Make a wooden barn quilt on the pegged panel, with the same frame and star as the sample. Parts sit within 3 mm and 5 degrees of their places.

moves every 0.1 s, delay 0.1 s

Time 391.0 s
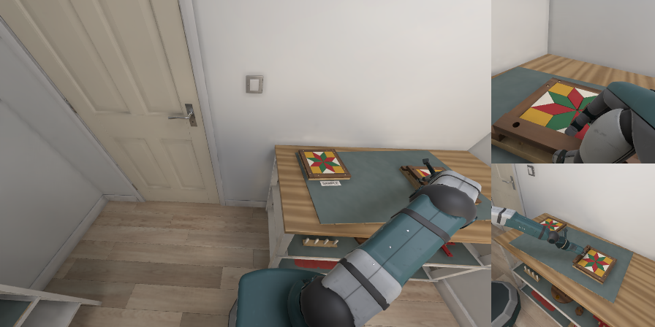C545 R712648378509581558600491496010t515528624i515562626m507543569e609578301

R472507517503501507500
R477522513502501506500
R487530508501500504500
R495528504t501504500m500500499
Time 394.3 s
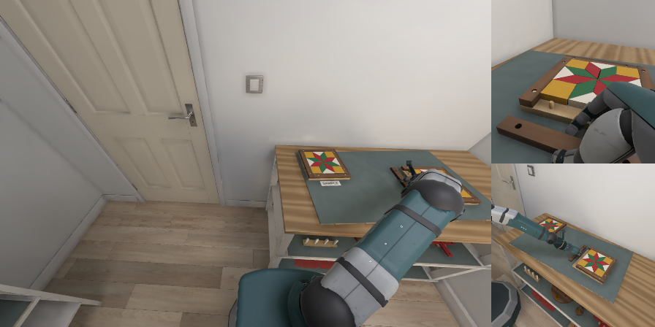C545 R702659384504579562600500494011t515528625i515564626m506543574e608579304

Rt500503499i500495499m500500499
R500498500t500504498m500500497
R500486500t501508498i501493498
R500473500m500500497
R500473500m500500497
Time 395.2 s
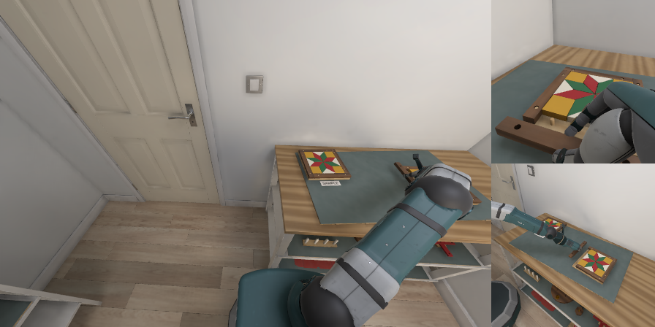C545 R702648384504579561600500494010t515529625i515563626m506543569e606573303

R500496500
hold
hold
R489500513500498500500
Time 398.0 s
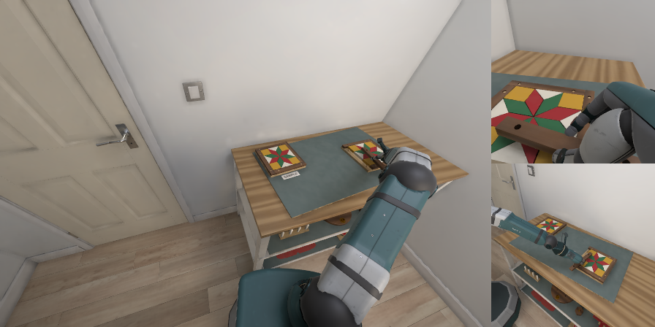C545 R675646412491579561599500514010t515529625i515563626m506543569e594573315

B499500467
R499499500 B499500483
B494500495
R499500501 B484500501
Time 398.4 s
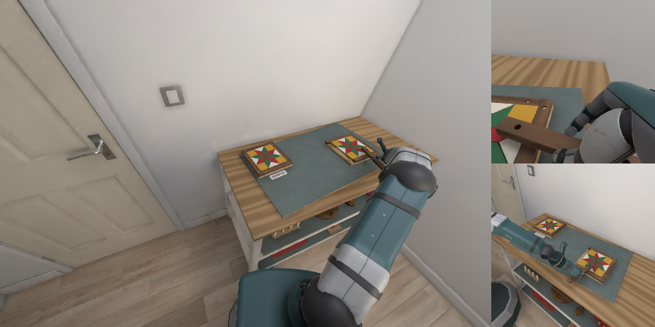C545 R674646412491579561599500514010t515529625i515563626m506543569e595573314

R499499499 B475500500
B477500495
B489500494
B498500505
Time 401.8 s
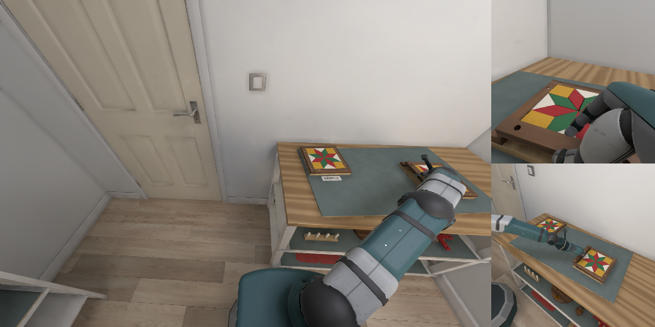C545 R718649385511578561599489496010t515528625i515562626m506544568e613591304

hold
hold
Rt502507499i501494499
hold
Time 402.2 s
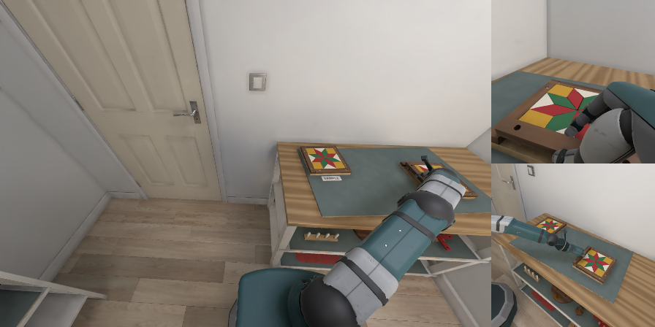C545 R719650385512578561599489496010t515528625i516562626m506544568e613591304

hold
R499503500
R499505500501501501500
R500505500
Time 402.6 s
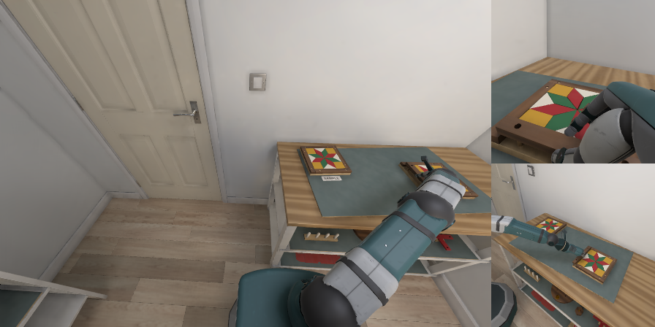C545 R718651385511578561599489495010t516528625i516563626m506543568e613591304

hold
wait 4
R499500501
hold
hold
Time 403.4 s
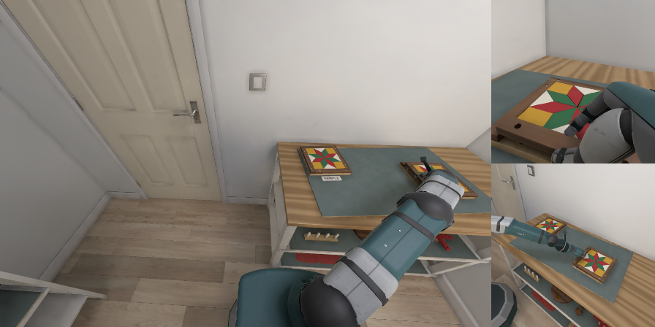C545 R719651385511578562599490495010t516528625i516563626m506543568e613592304

Rt500507498
hold
R500499500499500500500
R500499499498499500500
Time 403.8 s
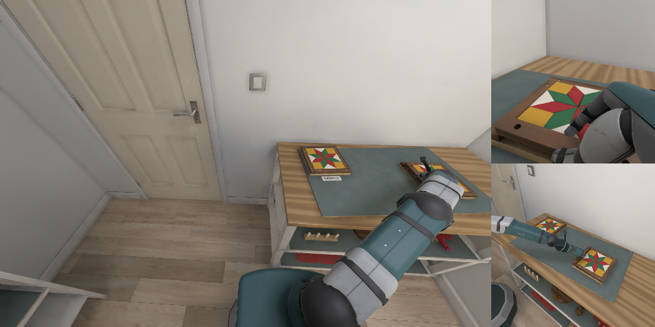C545 R718651385511578562599490495010t515529625i516563626m506543568e613592304

hold
hold
R501499500499500500500
hold
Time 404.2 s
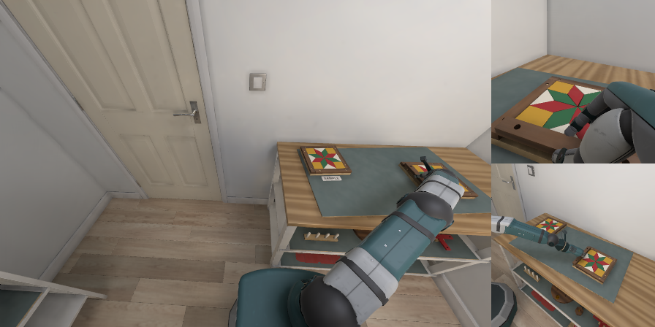C545 R718651385511579560599490496010t515529625i516563626m506543568e613592304

hold
R499501500500500500500
hold
R500500500
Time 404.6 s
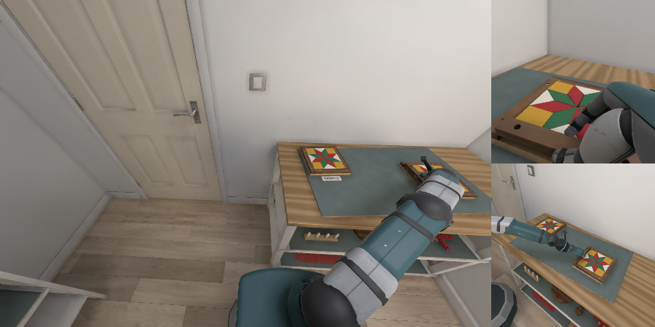C545 R719651385510579560599490496010t515529625i516563626m506543568e613592304

hold
R500501500501501500500
R499503500502501500500
R500504500
R500504500
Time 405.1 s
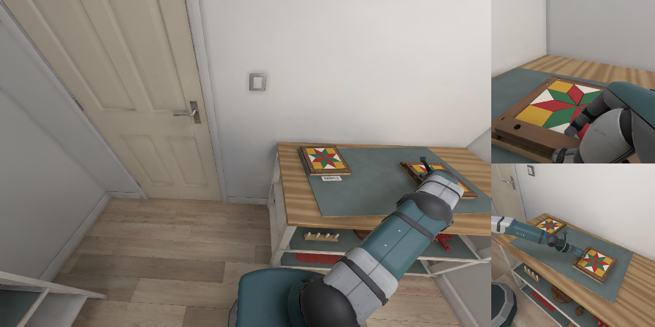C545 R718652385511578561599490495010t515529625i516563626m506543568e613592304

hold
R500502500
hold
hold
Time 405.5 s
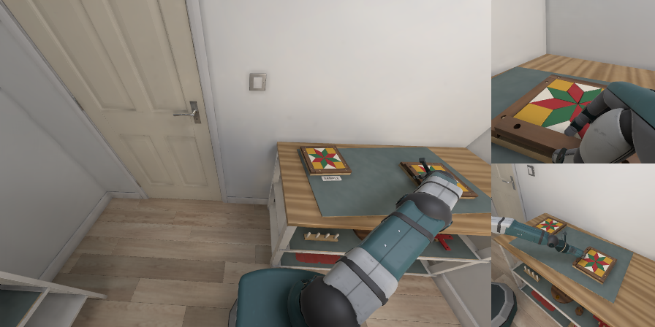C545 R719653385511578561599490495010t515529625i516563626m506543568e614593304

hold
Rt500503499i500496499
Rt500500501i500499500
Rt500498500i500502500
R500500500t500496500i500505500
Rt500490499i500512499m500500502
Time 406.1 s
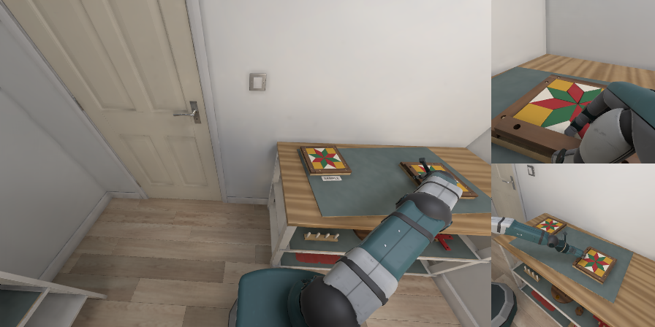C545 R719653385511578561599490495012t515527625i516564626m506543568e614593304

Rt500479499i500524498
Rt500485499i500518499m500499503
Rm500500504
Rt500498500i499501500
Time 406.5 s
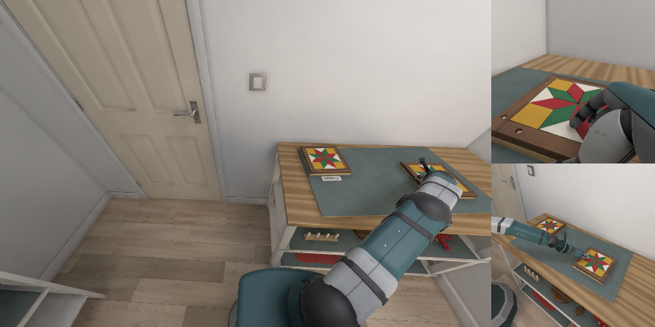C545 R719653385511578561599490495039t515510624i516585625m506543571e614593304

hold
hold
Rm500500501
R500497500
R500493500
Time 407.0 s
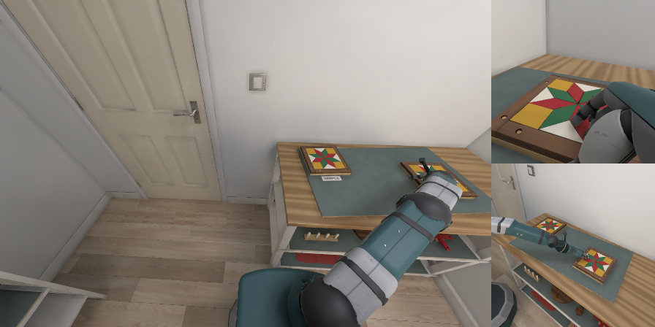C545 R719653385511578561599490495040t515509624i515584625m506543574e614593304

R500481498
R500465496499500501500
R499452487495499501500
R498450474490498503500
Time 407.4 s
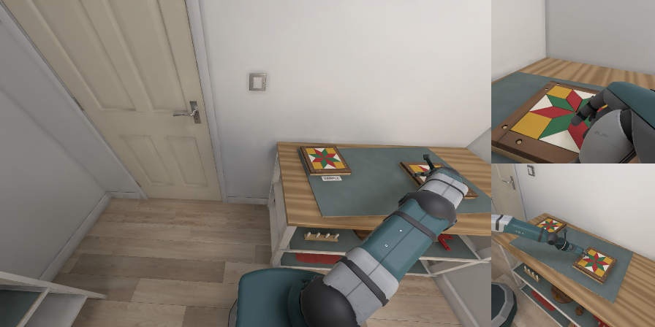C545 R719646384511579561599490495040t515509624i515584625m506543574e613589303

R496460460486497504500
R494477449483495505500
R493491445483494505500
R492497449484494505500
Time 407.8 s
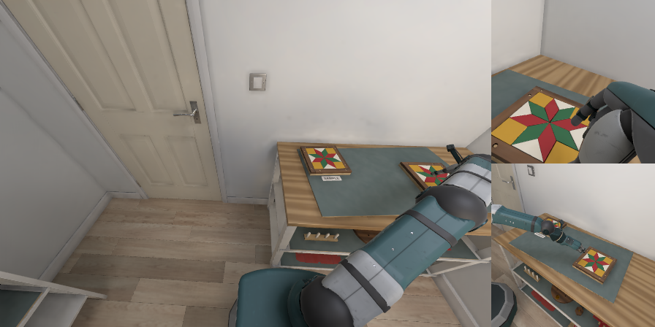C545 R717630369505589546600494501040t515509624i515584625m506543574e610575297

R493500462489496504500
R496500480494498502500
R499501495498499501500
hold
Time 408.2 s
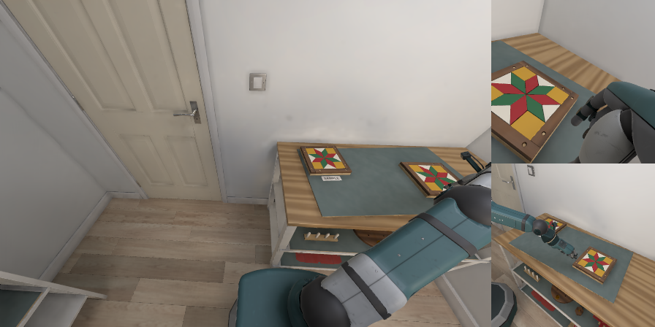C545 R714629353498595532600499507040t515509624i515584625m506543574e609568291

hold
hold
hold
hold
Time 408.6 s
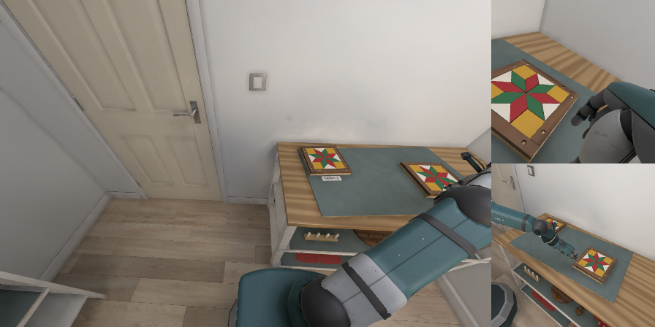C545 R714630353498595531600500507040t515509624i515584625m506543574e609568291

hold
hold
hold
hold
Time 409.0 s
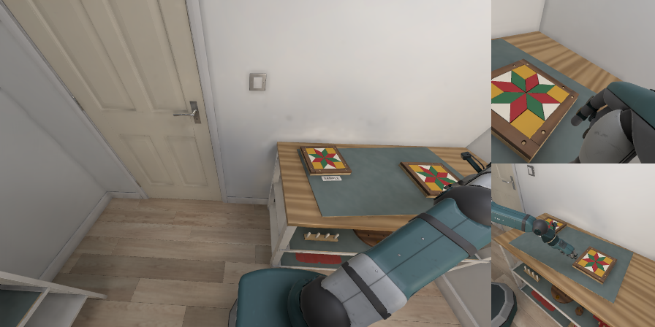C545 R714630353498595531600500507040t515509624i515584625m506543574e609568291

hold
hold
hold
hold
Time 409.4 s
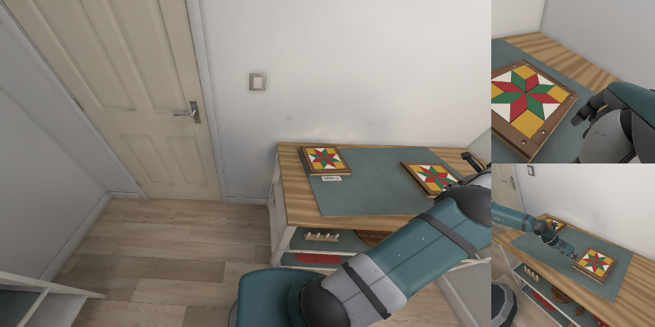C545 R714630353498595531600500507040t515509624i515584625m506543574e609568291

done
